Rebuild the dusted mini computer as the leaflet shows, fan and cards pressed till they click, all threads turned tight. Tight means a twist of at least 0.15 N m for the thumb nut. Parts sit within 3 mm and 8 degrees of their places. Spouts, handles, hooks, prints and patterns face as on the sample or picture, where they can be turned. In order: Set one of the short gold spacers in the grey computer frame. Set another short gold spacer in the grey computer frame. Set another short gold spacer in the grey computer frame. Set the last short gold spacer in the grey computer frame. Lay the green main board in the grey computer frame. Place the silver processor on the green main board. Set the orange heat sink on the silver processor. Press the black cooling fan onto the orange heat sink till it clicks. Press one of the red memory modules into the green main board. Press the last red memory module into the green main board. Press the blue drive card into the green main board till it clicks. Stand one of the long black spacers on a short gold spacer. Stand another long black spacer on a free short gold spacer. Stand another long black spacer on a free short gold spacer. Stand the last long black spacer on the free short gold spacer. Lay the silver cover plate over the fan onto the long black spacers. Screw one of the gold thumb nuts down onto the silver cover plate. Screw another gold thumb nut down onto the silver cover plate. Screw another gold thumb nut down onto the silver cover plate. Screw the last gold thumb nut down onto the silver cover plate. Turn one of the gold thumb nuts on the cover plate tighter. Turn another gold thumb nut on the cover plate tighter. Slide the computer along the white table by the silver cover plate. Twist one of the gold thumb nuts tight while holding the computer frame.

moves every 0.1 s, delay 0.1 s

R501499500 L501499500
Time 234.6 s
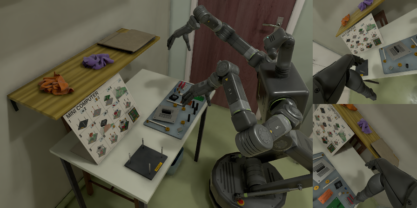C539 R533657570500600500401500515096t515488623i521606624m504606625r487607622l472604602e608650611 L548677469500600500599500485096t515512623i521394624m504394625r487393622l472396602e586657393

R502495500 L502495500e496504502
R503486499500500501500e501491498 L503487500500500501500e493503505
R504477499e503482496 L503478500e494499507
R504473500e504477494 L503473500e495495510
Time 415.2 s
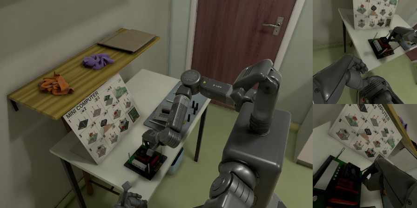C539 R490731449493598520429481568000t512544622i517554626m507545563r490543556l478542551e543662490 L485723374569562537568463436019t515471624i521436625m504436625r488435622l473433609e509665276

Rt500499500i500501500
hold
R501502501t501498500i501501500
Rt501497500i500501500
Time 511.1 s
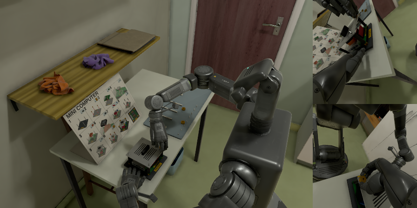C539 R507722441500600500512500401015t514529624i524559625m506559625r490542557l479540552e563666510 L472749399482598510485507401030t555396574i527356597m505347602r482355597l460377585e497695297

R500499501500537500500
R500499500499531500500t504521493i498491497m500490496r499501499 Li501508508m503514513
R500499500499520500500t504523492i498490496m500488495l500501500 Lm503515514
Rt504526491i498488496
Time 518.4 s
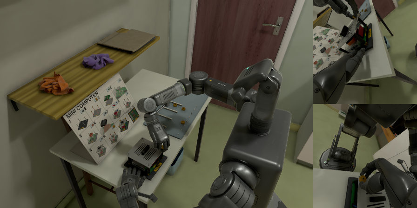C539 R507722441500600501550501414014t514530624i525559626m506559625r490540561l479540555e554670502 L472749399482598510485507401030t555396574i527357597m504347602r482355597l460377585e497695297

R500499500499513500500t505526491r500501497l500501498
hold
hold
R500499500500511500500t505526490r500501499l500501499
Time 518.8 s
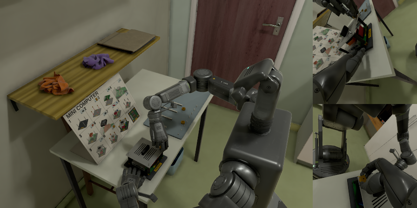C539 R507722441500600500529500404014t514530624i525559626m506559625r490541558l479540552e559670506 L472749399482598510485507401030t555396574i527357597m504347602r482355597l460377585e497695297

R500500500500523500500
R500500500500532500500
R500499500500538500500r499501499l500501499e525491517
R500499500500535500500
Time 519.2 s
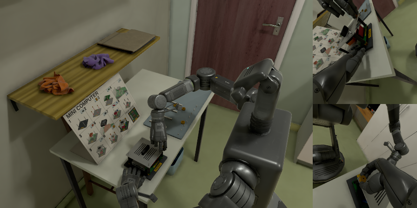C539 R507722441500600500501500400014t514531624i525559626m506559625r490541557l478541552e565670510 L472749399482598510485507401030t555396574i527357597m504347602r482355597l460377585e497695297

R500499500499528500500
R500499500499516500500
Rt507526491r500501500
Lm503514514
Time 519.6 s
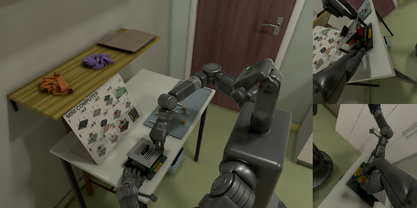C539 R507722441500600500461500408014t512531624i525559626m506560625r490542556l478542551e572666515 L472749399482598510485507401030t555396574i527357597m504347602r482355597l460377585e497695297

hold
R500499500500502500500t508526490
R500499500500511500500 Lm503514513
R500500500500521500500 Lm503515514
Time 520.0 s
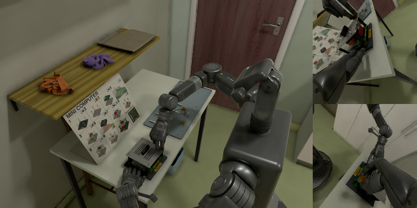C539 R507722441500600500455500411014t513531624i525559626m506560625r490543556l478542551e573666515 L472749399482598510485507401030t555396574i527357597m504346602r482355597l460377585e497695297

R500500500500529500500
R500500499500534500500e507505503 Lm503514513
R500500499500534500500t509525490i496486494e504519500
R500499500500530500500
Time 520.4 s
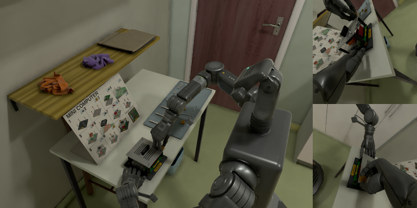C539 R507722441500600500420500440014t513531624i524559626m506560625r490543556l478542551e576668516 L472749399482598510485507401030t555396574i527357597m504347602r482355597l460377585e497695297

R499499500500519500500
R499499500500508500500 Li501509508
hold
hold
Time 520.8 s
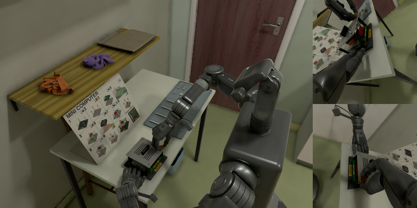C539 R507722441500600500411500454014t512530624i523560625m506560625r490543556l478542551e575669516 L472749399482598510485507401030t555396574i527357597m504347602r482355597l460377585e497695297

Rt511526490i498485495
hold
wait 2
R500499500500522499500e494519494 Li502508509m503514513
R500499500500541499500
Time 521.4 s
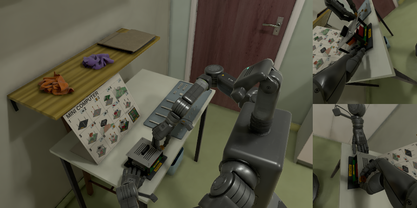C539 R507722442500600500406500465014t513531624i525559626m506560625r490543556l478542551e574672515 L472749399482598510485507401030t555396574i527357597m504347602r482355597l460377585e497695297

R500498500500533501500
Rt512526490i496485494m499487494 Li501509510
Lm503514513
Li502509509
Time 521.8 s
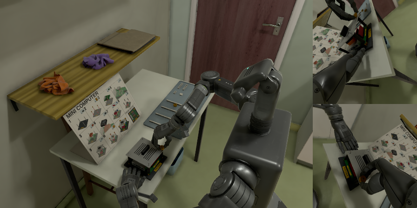C539 R507722442499600500400499492014t512531624i525559626m506560625r490543556l478542551e571676513 L472749399482598510485507401030t555396574i527356597m504346602r482355597l460377585e497695297

R500499499500502500500t514526490 Li501511511
R500499499500514499500
R500499500500526499500 Li502510509
R500499499500521500500
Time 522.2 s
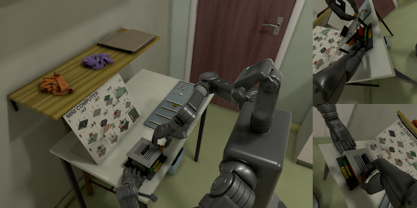C539 R507722442500600500401500511014t513531624i524560626m506560625r490543556l478542551e567678510 L472749399482598510485507401029t555396574i527357598m504347602r482355597l460377585e497695297

Li502509508
R500499500500503500500t514527490
hold
hold
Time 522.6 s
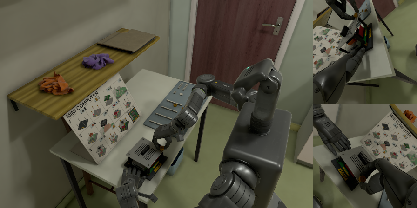C539 R507722441500600500402500519014t514530624i524560626m506559625r490543556l478542551e565679509 L472749399482598510485507401029t555396574i527357597m504347602r482355597l460377585e497695297

Lm504513512
hold
Ri496484493m499490495 Li502509509
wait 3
Rm500493497
Li502508509
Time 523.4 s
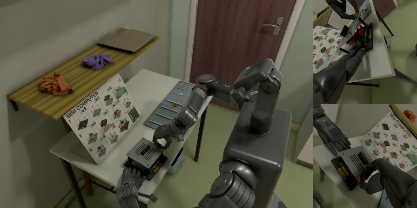C539 R507722441500600500402500519013t516530624i523561626m505556624r490543556l478542551e565679509 L472749399482598510485507401029t555396574i526357597m504347602r482355597l460377585e497695297

hold
Rt509527489i498482493m501496498
hold
Li503509509
hold
Rt507526490
Li503509508
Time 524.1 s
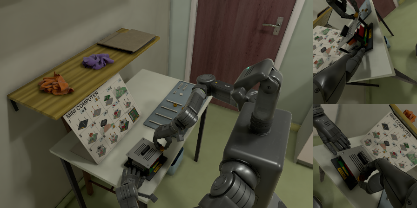C539 R507722441500600500402500519013t517530624i525561626m506555624r490543556l478542551e565679509 L472749398482598510486507401029t555396574i526357598m504347602r482355597l460377585e497695297

hold
Li503507507m504512511
Li503508507
Li503507507
hold
Rt506526490m499497499 Li503508508
Li504508508m504513512
hold
Lm504513513
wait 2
R499499500500509500500
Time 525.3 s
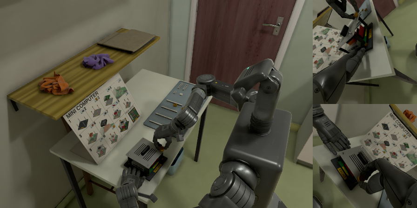C539 R507722441500600500402500519012t517531624i525561626m505555624r490543556l478542551e565679509 L472749398482598510486507401030t555396574i527357597m504346602r482355597l460377585e497695297

R499499501500521500500t506527490i496481493m501498500
R499499501500520500500 Li504508509
hold
R498499501500503500500 Li504508508
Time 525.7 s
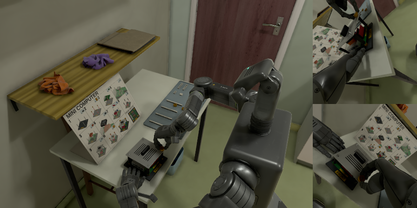C539 R507722441500600500408500540012t513531624i527560626m506556625r490543556l478542551e561681505 L472749398482598510486507401030t555396574i527356597m504346602r482355597l460377585e497695297

Ri494482492m500496498 Li504507507
hold
Rt511526489 Li504508508
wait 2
Lm504513512
hold
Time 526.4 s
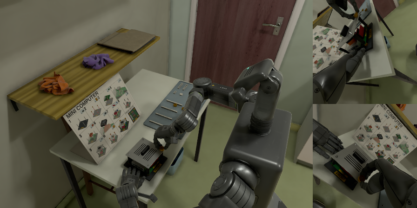C539 R507722441500600500409500541012t513531624i526560626m506556624r490543556l478542551e560681504 L472749398482598510486507401030t555396574i527357597m504347602r482355597l460377585e497695297

Li504508507
hold
Rt512526490i495481492m500497499
Li504508508
Li504507508
hold
Rt513527489
Rt512524491i495482493
R499499500500500500500t506511497i497492497m500499499
R499499499t499500500i501500500m500501500
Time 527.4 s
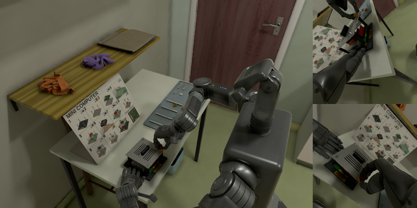C539 R507722441500600500409500540013t514531624i525561626m506556625r490543556l478542551e560681504 L472749398482598510486507401030t555396574i527357597m504347602r482355597l460377585e497695297

R499499498500499500500t500499500i500501500 Li504507507
R499499499500497500500t501499500i500502500m500502500
R500500499500489500500t501499500i500502500m500503500e507493508
R500500499500478500500t501497499i500504499m500505500
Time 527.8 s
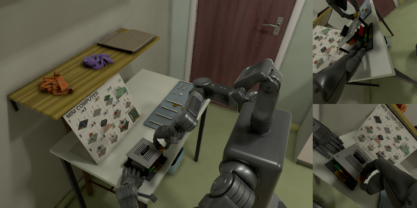C539 R507722441500600501406499534017t513528624i526563626m506558624r490543556l478542551e561680505 L472749398482598510486507401030t555396574i527357597m504347602r482355597l460377585e497695297

R500499500499464499500t502493500i499507500m500512501r500498503l501498502
R501500501500453499500t502494500i499506500m500512500r500497504l500499503 Lm503512512
R501500502500450500500t502499500i499503500m500506500r500498506l501498506e530480521 Li504508507
R500500502499452500500t501502500l500499503
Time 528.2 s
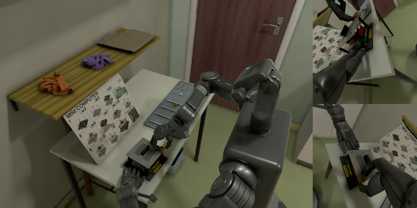C539 R507722440500600501402501481032t514522624i525569626m506570625r490540559l478541553e570677512 L472749398482598510486507401030t555396574i527356597m505346602r482355597l460377585e497695297

R499499502499456500500t500505500i499495499m500497500r500500506l501499505
R499499501499461500500t500505501i499494500m500496501 Li503508508
R499499500499468500500t500504500 Li503509508
R499500500499479500500t500504500i500496500m500495500e497497499 Li503509509m503513512
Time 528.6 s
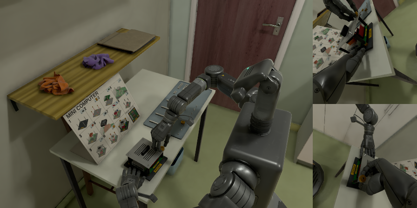C539 R507722441500600501431501428024t515527625i524565625m506567625r490540566l479539559e575670516 L472749398482598510486507401030t555396574i527357596m505346602r482355597l460377585e497695297

R500500501499490500500t500505500i500500499m500494500
R500500501500497500500t500499500i500501500m500494500
Rt500499500m500495500 Lm503513512
R500500501500502500500t500507498i499497499m500498498
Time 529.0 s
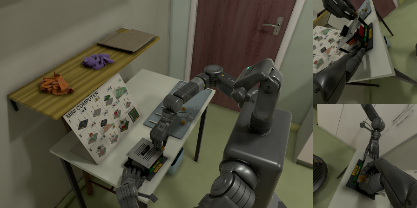C539 R507722440500600500441500419020t515528625i524565626m506561626r490540566l479539559e574669515 L472749398482598510485507401029t555396574i527357597m505347602r482355597l460377585e497695297

R500501501500506500500t501515496i499493498m500495497r500500497l500500498
R500501501500520500500i499494498e505510501
R500500500500534500500m500494498r500500497l501500497e506527498 Li502509509
R499499500500529500500t503516495i499493498m500493497r500500497e503528496
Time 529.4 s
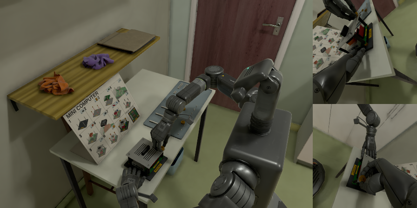C539 R507722441500600500426500433016t513531624i524563625m506561625r490540564l479539557e575671516 L472749399482598510485507401029t555396574i527357597m505347602r482355597l460377585e497695297

R498499500500514501500t505518495i499492498m499491496r500500497l501501498
Rt507520493i499491497m499490495r500500497l500500498
R499499500500500500500t507523492i498491497m499489495r500500497l500500498 Li502508509m502513512
Rt508525491i498490497l500500498
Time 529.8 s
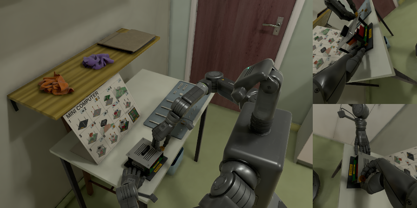C539 R507722441500600500414500448014t512532624i524561625m506560624r490540560l479540554e576678515 L472749399482598510485507401029t555396574i527357597m505347602r482355597l460377585e497695297

Rr500501497l500501498 Li502507508
Rl500501498 Lm502513513
hold
Li503508508m503512512
Rt509525491i498489496r500501499l500501499
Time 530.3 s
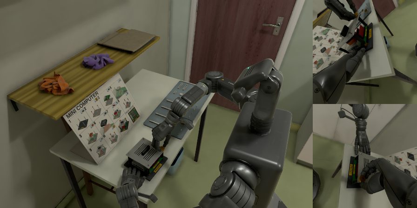C539 R507722441500600500415500448013t512532624i524562625m506559624r490541557l478541552e576678515 L472749398482598510485507401030t555396574i526356597m504347602r482355597l460377585e497695297

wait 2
Rm500491496r500502499 Li503506507
hold
Li503506506
Li503507507
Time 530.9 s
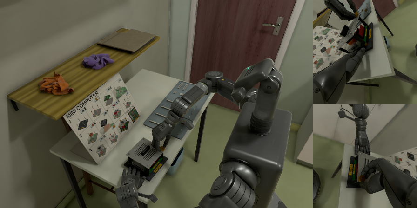C539 R507722441500600500415500448013t514532624i524562625m506559624r490543556l478542551e576678515 L472749398482598510485507401030t555396574i526356597m504346602r482355597l460377585e497695297

hold
Li504506506
hold
Li504506505
Li504506505
Rt509525490i497488495 Li504506504
Li504505503m503512511
Li504504503
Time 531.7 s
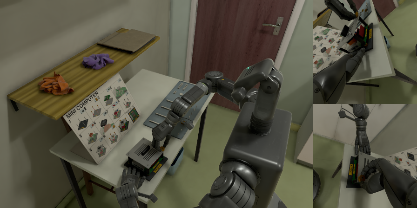C539 R507722441500600500415500448013t514532624i524562625m506559624r490543556l478542551e576678515 L472749398482598510485507401030t555396574i526356597m504347602r482355597l460377585e497695297

Li504506504
Ri498487496m500492497 Li504503502
hold
Li504505506
Lm504514514
Li504506507m504515515
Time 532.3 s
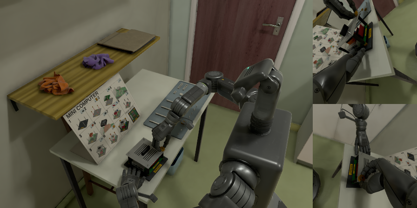C539 R507722441500600500415500448013t515533624i524563625m507559625r490543556l478542551e576678515 L472750398482598509486506401031t555396574i527356595m504345600r482355597l460377585e497695297

R499500501500507500500
R500500501500519500500 Li503506507m504515515
R499500500500521500500i497486495m499495498 Li504503504m504515515
R499500500500512500500 Li504504505m504516515
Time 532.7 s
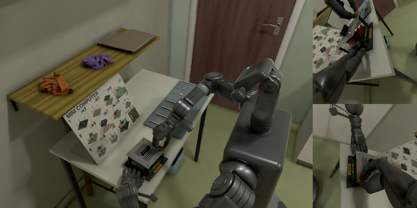C539 R507722441500600500407500462012t514533624i524563625m506557624r490543556l478542551e576679514 L472749398482598509486507401030t555396574i527356595m504346601r482355597l460377585e497695297

Li503505506m504515514
Li503507508
R498500501500501500500 Lm504516514
Rt511524490i497485494m500497499 Lm504516515
hold
Li503507507
hold
Lm505515514
hold
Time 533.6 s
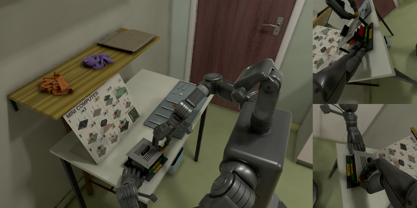C539 R507722441500600500405500468011t513534624i524563625m505556624r490543556l478542551e575680514 L472749398482598509486507401029t555396574i527357597m504347602r482355597l460377585e497695297

Lm505515514
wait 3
Rt512524490i497484494m500498499
hold
hold
Li502506507m505515513
hold
hold
Li503505506
Rt513524490i496483494 Li503505505
Lm506515514
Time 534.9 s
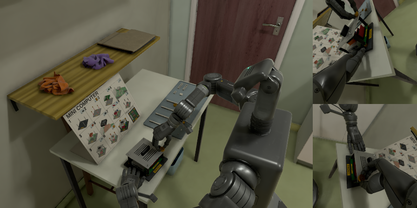C539 R507722441500600500405500468011t514534624i525563625m505556624r490543556l478542551e575680514 L472749398482598509486507401030t555396574i527356597m504347602r482355597l460377585e497695297

hold
Li503505505
Lm506514513
hold
Ri497482493m500499500
Li503504504m506513512
R499500501500502500500 Li503504503
R499500501500511500500 Li503504503
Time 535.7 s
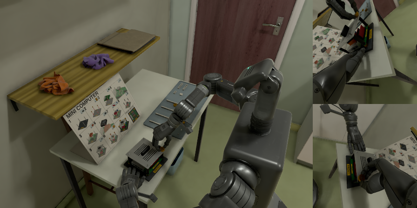C539 R507722441500600500405500468012t514534624i524564625m505557624r490543556l478542551e575680514 L472749399482598510486507401029t555396574i527357598m504347603r482355597l460377585e497695297

R499500501500522500500 Li503503502
R498500501500520500500 Li503502501
Ri496483494m500493496 Li504501500m506512512
Li504501499
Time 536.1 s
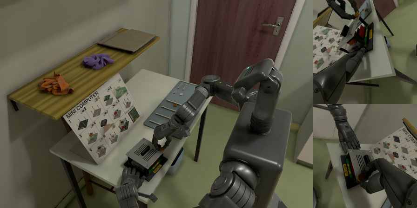C539 R507722441499600500401499490010t516534624i523562625m505555624r490543556l478542551e572682512 L472749399482598510486507401029t555396574i527357598m504347603r482355597l460377585e497695297

R499499499500501500500 Li504500498m506513512
Ri499486495m500500499 Li504499497
Li504499496m507513512
Li504499496
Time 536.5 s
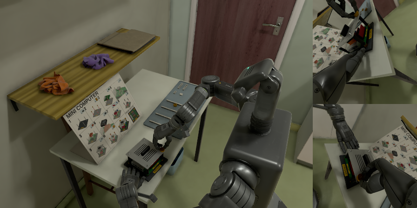C539 R507722441500600500400500490007t517534624i522562625m505550620r490543556l478542551e572682511 L472749398482598509486507401031t555396574i527355595m504346601r482355597l460377585e497695297

Li504499495
Rt508523490 Li504498495m507515514
Li503500498m507516515
Li503500499m507517517
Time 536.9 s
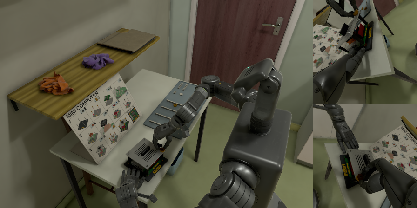C539 R507722441500600500400500490007t517534624i523562625m505551620r490543556l478542551e572682511 L471750398482598508487506401032t555396574i527355592m504344598r482355597l460377585e497695297

Li503500500m507517517
Li503500501m507518517
Li503500502m507519518
Rt507522491 Lm507520518
Li503501502m507520518
Lm507520518
Lm507520518
Li502501502m507520518
hold
Li502501502m507521518
Rt506522491 Li502502503m507521518
hold
Li502502503m507521518
